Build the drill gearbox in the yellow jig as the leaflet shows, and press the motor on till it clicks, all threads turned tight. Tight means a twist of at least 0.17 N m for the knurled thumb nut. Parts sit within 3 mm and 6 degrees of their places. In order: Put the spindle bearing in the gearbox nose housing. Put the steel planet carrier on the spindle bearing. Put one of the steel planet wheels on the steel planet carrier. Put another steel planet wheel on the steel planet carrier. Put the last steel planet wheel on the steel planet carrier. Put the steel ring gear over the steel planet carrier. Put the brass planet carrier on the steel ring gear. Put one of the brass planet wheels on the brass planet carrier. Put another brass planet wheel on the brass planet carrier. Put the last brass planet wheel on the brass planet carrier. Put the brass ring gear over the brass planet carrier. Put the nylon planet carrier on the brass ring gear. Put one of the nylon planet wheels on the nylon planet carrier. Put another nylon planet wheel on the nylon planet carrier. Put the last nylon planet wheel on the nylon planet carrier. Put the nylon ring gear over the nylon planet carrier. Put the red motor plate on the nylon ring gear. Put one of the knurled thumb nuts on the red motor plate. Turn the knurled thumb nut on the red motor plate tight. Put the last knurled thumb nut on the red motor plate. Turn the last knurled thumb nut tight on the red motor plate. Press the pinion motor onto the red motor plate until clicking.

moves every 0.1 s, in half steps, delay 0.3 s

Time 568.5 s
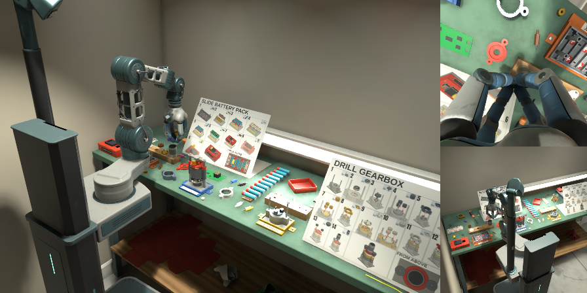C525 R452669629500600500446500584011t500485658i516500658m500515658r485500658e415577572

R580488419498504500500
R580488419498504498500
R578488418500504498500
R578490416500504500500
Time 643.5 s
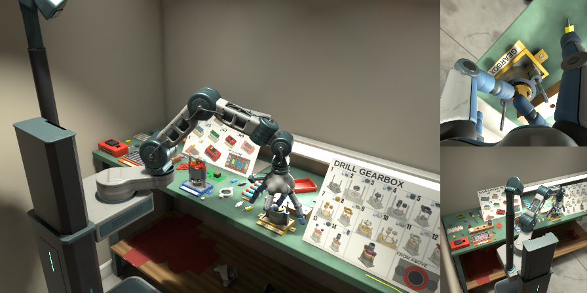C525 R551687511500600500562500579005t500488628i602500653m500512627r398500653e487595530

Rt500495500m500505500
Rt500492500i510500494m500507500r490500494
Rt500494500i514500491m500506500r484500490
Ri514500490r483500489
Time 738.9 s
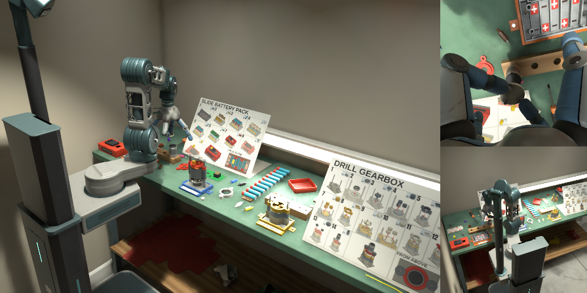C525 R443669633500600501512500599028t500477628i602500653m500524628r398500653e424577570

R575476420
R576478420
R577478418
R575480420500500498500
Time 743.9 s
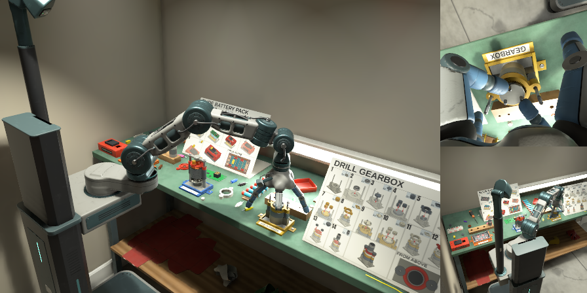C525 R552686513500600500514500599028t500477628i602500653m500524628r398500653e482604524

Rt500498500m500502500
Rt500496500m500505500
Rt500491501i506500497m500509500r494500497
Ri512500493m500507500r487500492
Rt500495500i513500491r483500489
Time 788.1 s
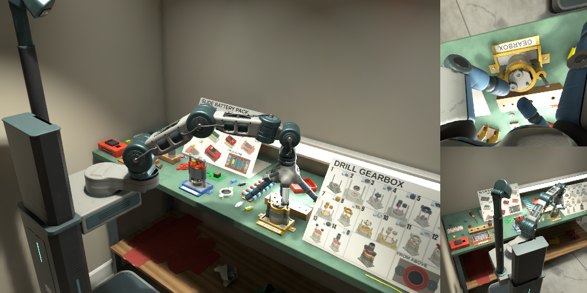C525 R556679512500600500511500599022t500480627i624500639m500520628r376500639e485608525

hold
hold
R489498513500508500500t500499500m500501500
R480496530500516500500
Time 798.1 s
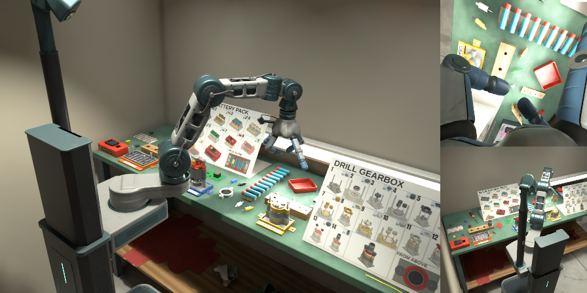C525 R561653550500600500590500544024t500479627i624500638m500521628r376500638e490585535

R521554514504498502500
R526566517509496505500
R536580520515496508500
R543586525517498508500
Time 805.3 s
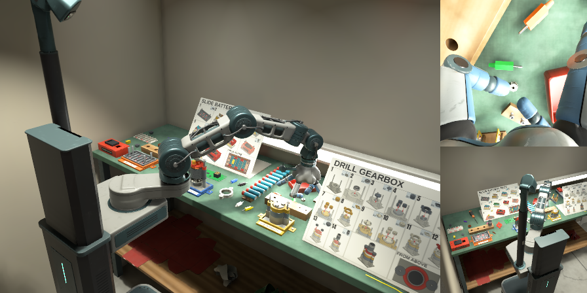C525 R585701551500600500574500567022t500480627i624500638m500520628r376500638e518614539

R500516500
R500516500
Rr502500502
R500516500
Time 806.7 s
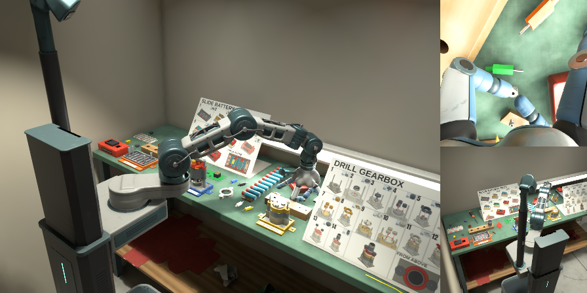C525 R585705551500600500574501567010t500485628i625500637m500514628r374500637e519616539

Rt500502497i498500502m500498497r502500502
Rt500502496i495500505m500495495r505500505
R500512500i493500507r507500507
R498504500t500502498m500496496
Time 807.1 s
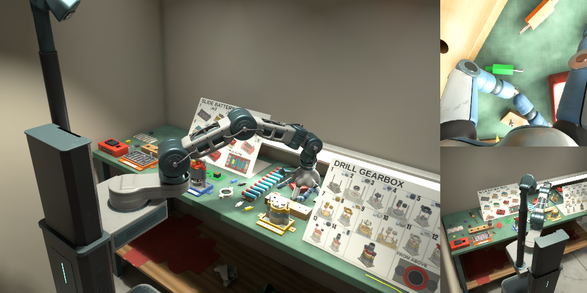C525 R585704551500600500574500567005t500489630i625500637m500512630r374500637e519616539

R500496500
R500490500i493500507r507500507
R500478500i492500506r508500506
R498468500i492500506r508500506
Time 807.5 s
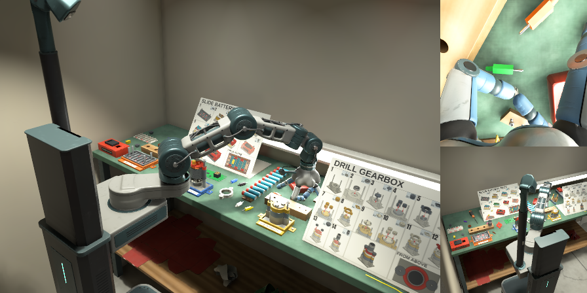C525 R585704551500600500574500567005t500488628i624500638m500512629r376500638e518615539

R500452500i493500505r507500505
R500438500i493500505r507500505
R500446500i493500505r507500505
R500472500i493500504r507500505
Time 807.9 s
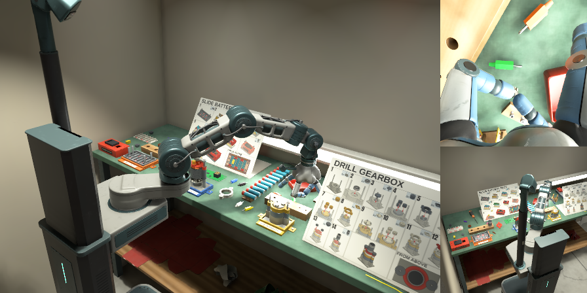C525 R585699551500600500574500567005t500488628i615500646m500512628r385500645e517613539

hold
hold
Ri496500502r501500500
R498498498r499500499
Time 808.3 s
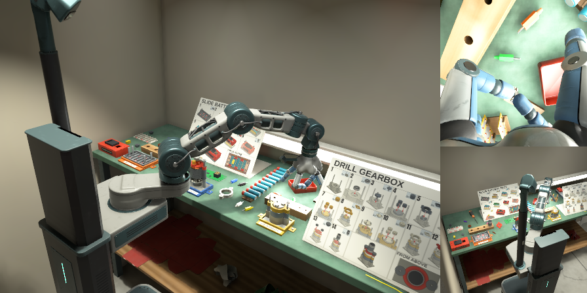C525 R585690551500600500574500567005t500488628i606500651m500512628r393500651e516610538

R489492491500502500500
R478484479500504500500r502500501
R466476466500506500500
R455468455500508500500e461444467
R444462445500512500500r503500501
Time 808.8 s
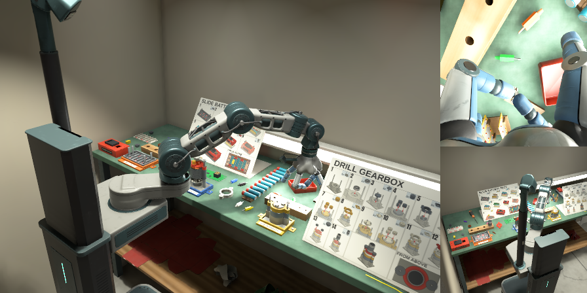C525 R584690550500600500575500566005t500488628i602500653m500512628r394500652e515609538

R436458439500512500500
R433460438500512502500
R432462438500512502500
R437466437500512502500
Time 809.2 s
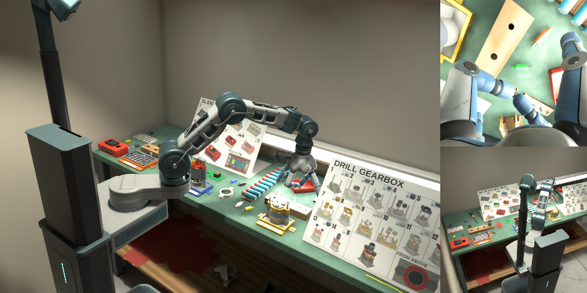C525 R576684542501600500579499562005t500488628i602500653m500512628r397500653e507597532

R440470439500510502500
R450476444500508502500
R459482451500506502500
R470488462500504502500
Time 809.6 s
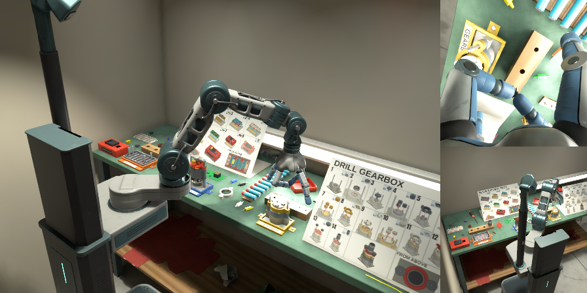C525 R562676529501600501584499555005t500488628i602500654m500512628r398500653e493586525

R479492473500504502500
R489496487
hold
hold
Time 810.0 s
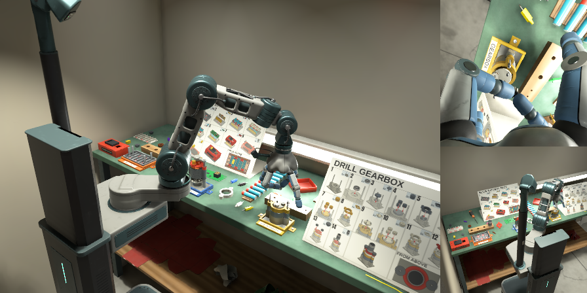C525 R553672518501600501586499551005t500488628i602500654m500512628r398500653e485582520

hold
R502520500498498502500
R502540500
R502544500498500500500
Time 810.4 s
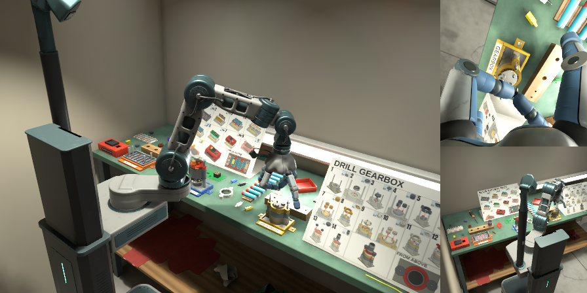C525 R552671516500600501587500550005t500488628i602500654m500512628r398500653e483582520

R500532500
R498516500
hold
hold
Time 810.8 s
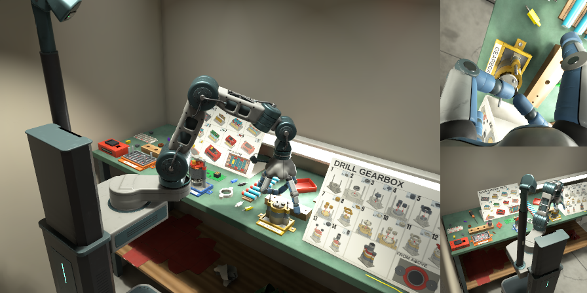C525 R552677516499600499586501550005t500488628i602500654m500512628r398500653e486583520

hold
R500502502500502500500
R500504502
R500508500500502500500
R500508500
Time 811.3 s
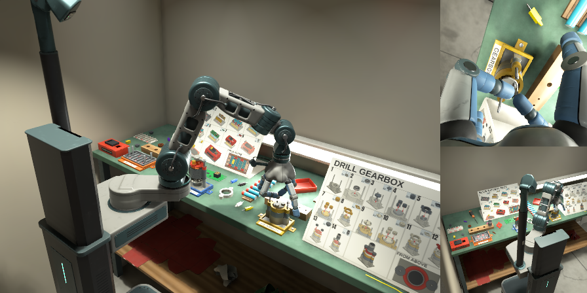C525 R552679516500600499587500550005t500488628i602500654m500512628r398500653e487583520

R500510500
R500512500t500502499m500495496
R500512500
R500508500
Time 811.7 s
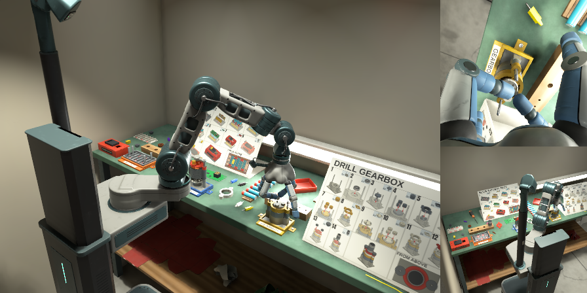C525 R552681516500600499587500549005t500488628i602500654m500512628r398500653e487583520

R500506500
hold
hold
hold
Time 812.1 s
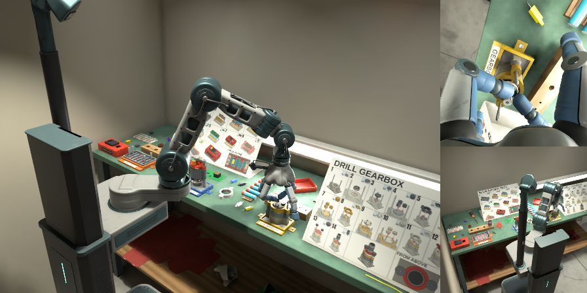C525 R552683516500600499587500549005t500488629i602500654m500512628r398500653e488584520

R498500502
R498500504
hold
Rt500502498m500497497
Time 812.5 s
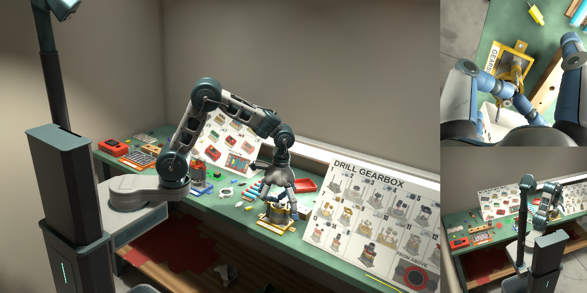C525 R552683516500600499587500549005t500488629i602500654m500512628r398500653e488584520

Rt500501499m500499499
Rt500499500m500501500
Rt500496500m500503500
Rt500494500m500506500
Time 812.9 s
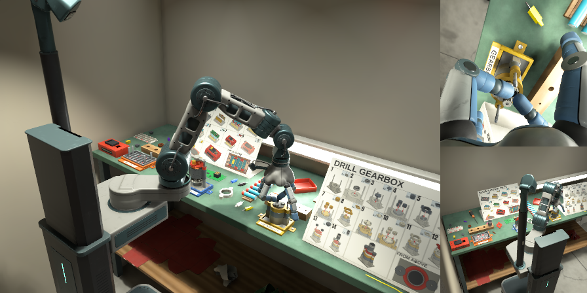C525 R552683517500600499587500549005t500488629i602500654m500512628r398500653e488584520

Rt500492500i511500494m500508500r489500494
Rt500495499i516500490r484500490
Ri514500490m500504499r483500489
Ri512500491r488500491
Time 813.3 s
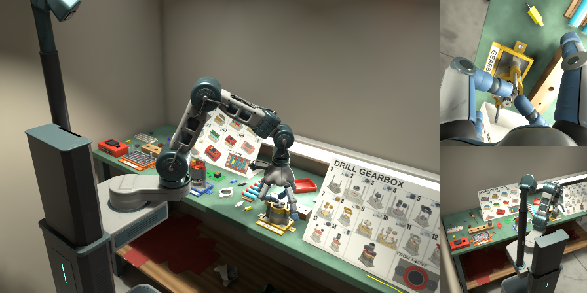C525 R552683517500600499587500549014t500483629i602500653m500515628r398500653e488584520

Ri506500495r492500494
Ri506500495r496500496
R500496500
R500488500r498500498
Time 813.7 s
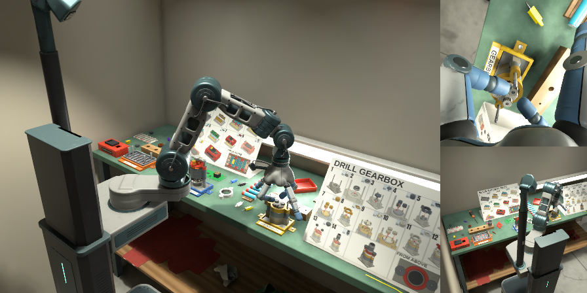C525 R552683517500600499587500549022t500479628i619500642m500520627r380500641e488584520

R500480500r499500499
R500470500
R500456500
R500446500
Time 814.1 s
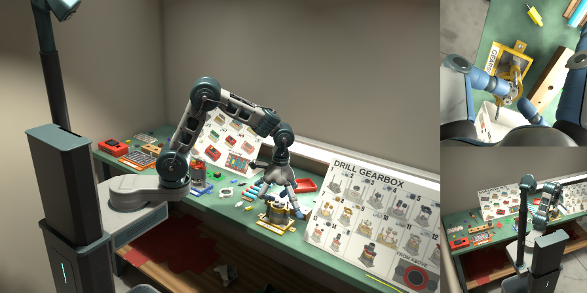C525 R552682517500600499587500549023t500479628i623500639m500521627r376500639e488584520

R500462500
hold
hold
hold
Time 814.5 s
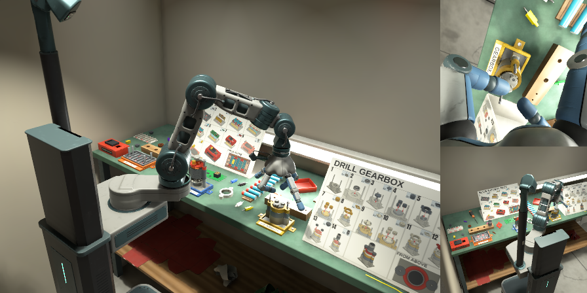C525 R552673517500600499587500549023t500479628i624500639m500521627r376500638e484582521

hold
Rt500498504i499500501m500502504r501500501
Rt500484519i492500507m500516520r508500507
Rt500462530i481500514m500543532r519500514
Rt500439524i474500516m500560526r526500516
Rt500447510i477500513m500553512r523500513
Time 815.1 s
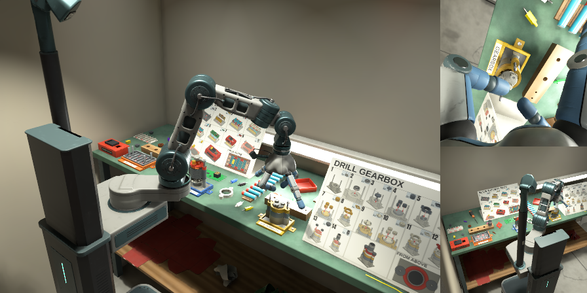C525 R552672517500600499587500549023t500479629i624500639m500521628r376500638e484582521

Rm500533500
Rt500487498m500518497
Rt500495499
Ri499500500
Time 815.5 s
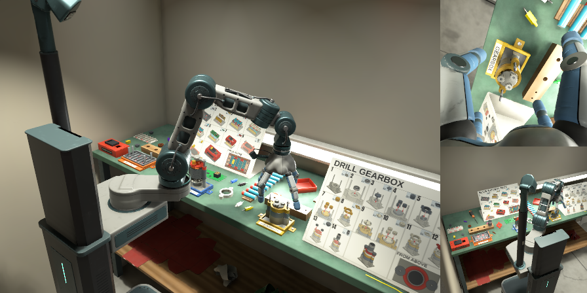C525 R552672517500600499587500549136t500420660i600500655m500575661r400500655e484582521

R496494504500498500500t500511500i488500500m500489500r513500500
R489488507500496500500i488500500m500488500
R481482512500492500500t500510499i489500499m500489499r511500499
R474476515500488500500t500509499i490500499m500491499r510500499
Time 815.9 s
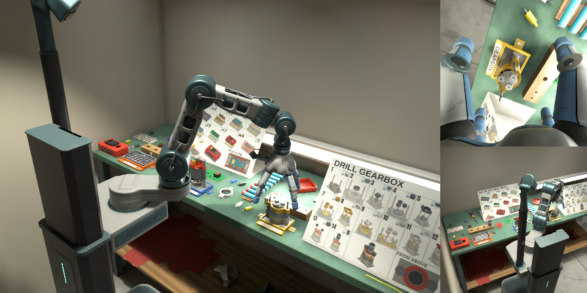C525 R552672517500600499587500549160t500407658i594500658m500593658r406500657e484582521

R468474520500482500500t500510500i489500500m500489500r511500500
R463476524500480500500t500511500i488500500m500488500r512500500
R465482526500478502500t500511500i488500500m500488500r512500500
R467488528500478502500t500511500i489500500m500489500r512500500
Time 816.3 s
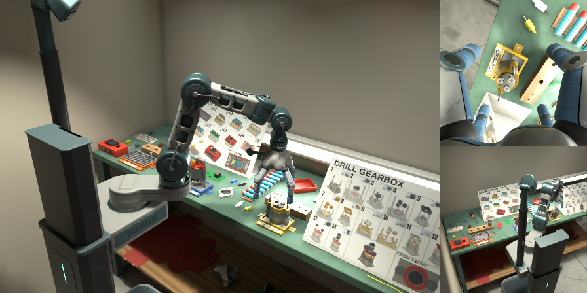C525 R548669519500600499584500554139t500421658i579500658m500579658r421500657e480580522

R469494529500478502500t500511500i488500500m500489500r512500500
R469498529502478500500t500511500i488500500m500489500r512500500
R470500531502478500500t500511500i488500500m500488500r512500500
R473504529500478500500t500512500i488500500m500488500r512500500
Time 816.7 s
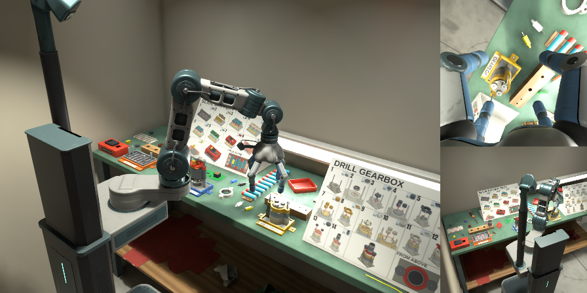C525 R541665524500600499575500566111t500435658i565500658m500565658r435500657e472578523

R475508529500478502500t500512500i488500500m500488500r512500500e482498498
R475510529500478502500t500503499i496500499m500496499r504500499
R475512527500478500500t500506498i491500498m500491498r509500498
R474512531502478500500t500502500i498500500m500498500r502500500
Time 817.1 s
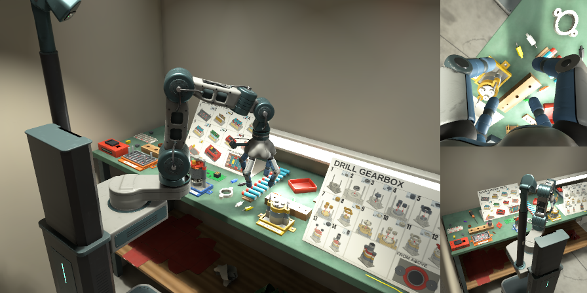C525 R534665531500600500563500577084t500449658i552500658m500552658r449500658e466578524

R474514531502478500500t500505499i494500499m500494499r506500499
R477516528500478500500t500499501i501500501m500501501r499500501
R477516530500478500500t500502500i496500500m500495500r504500500
R477516530500478500500t500499501i501500501m500501501r499500501
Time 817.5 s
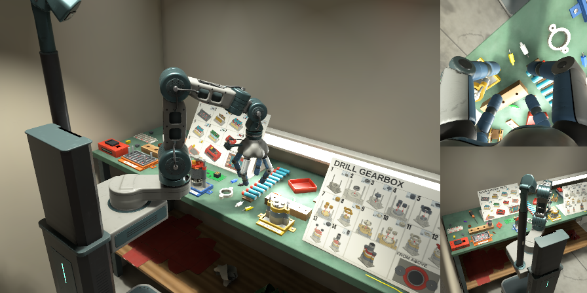C525 R530667536500600499552500586068t500456657i543500657m500544657r457500657e462577524

R475518527500478500500
R475518527500478500500
R475518529502476502500m500501500
R477518530502476500500r499500500
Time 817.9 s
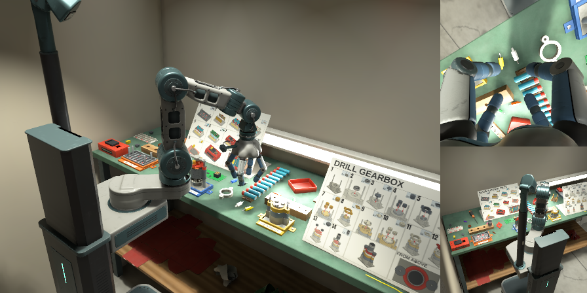C525 R524671543500600500535500594063t500459657i541500657m500541657r460500657e460577525

R477518528500478500500
R475518527500478500500
R475518527500478500500
R475516527500478500500
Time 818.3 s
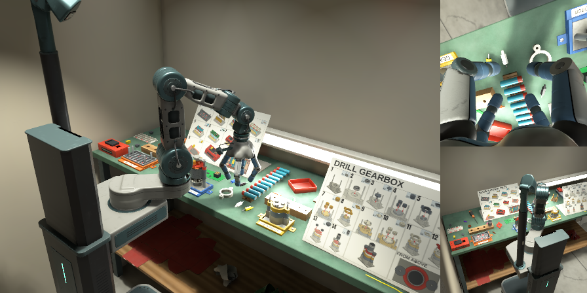C525 R519675549500600500519500598066t500458658i542500658m500542658r458500658e458577526

R475516527500480500500
R475516527500480500500
R477514524500480500500
R482512518500484500500
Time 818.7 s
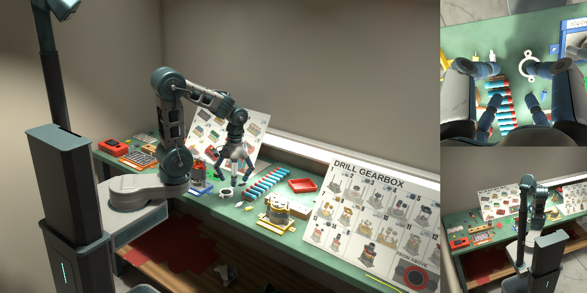C525 R514678555500600500503500600066t500458658i542500658m500543658r458500658e457577527

R486510515502488500500
R488506513502492502500
R493504507500494502500
hold
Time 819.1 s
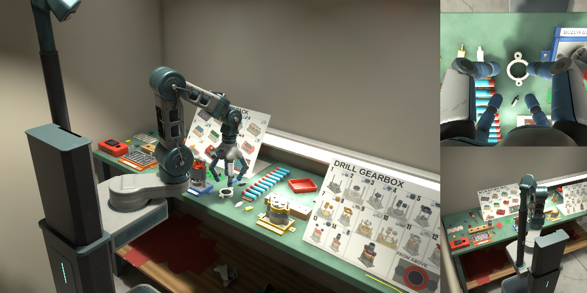C525 R509681560500600500489500599066t500458658i542500658m500543658r458500658e457577528

R500500500
hold
hold
R500524500
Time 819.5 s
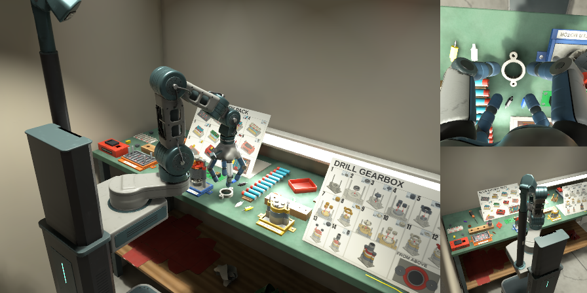C525 R507682561500600500485500599066t500458658i542500658m500543658r458500658e457577529

R498548500
R498560502
R500556502
R500542500
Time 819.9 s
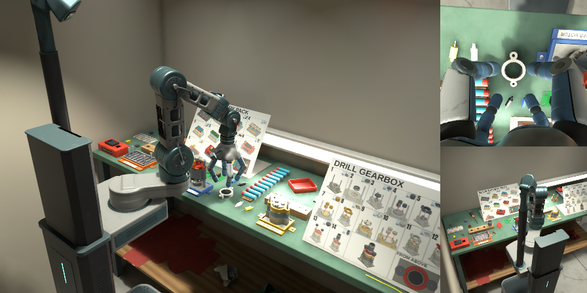C525 R507684561500600500485500599066t500458658i542500658m500543658r458500658e458577529

R500528500
R500516500
R500508500
hold
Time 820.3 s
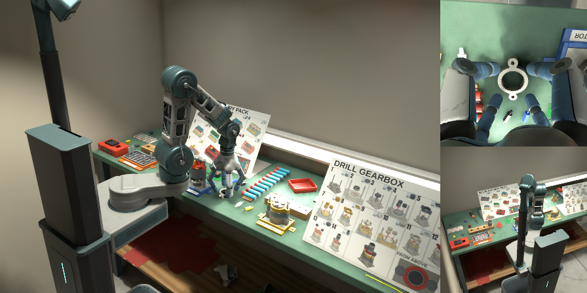C525 R507695562499600500485500599066t500458658i542500658m500543658r458500658e466578535

hold
R500500500
hold
hold
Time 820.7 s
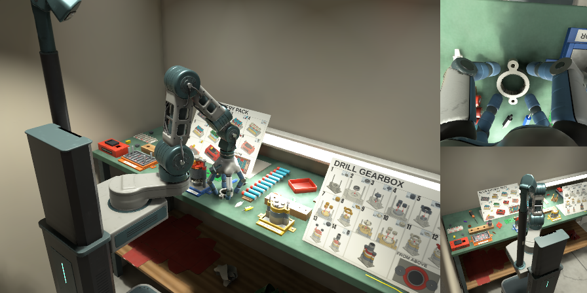C525 R507698561499600500485500599066t500458658i542500658m500543658r458500658e468578536

Rt500505500i495500500m500495500r505500500
hold
Rt500505500i495500500m500495500r505500500
Rt500505500i495500500m500495500r505500500
Rt500505500i495500500m500495500r505500500
Rt500501500i495500500m500495500r501500500
